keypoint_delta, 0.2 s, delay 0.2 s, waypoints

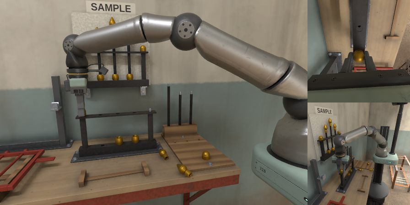R -259 150 605, 0 100 0, 33 0 -94, 26. Base. Camera 312, 0 19 98, 100 1 0

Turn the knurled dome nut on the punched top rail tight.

R500500499526500473475500526 B501500500
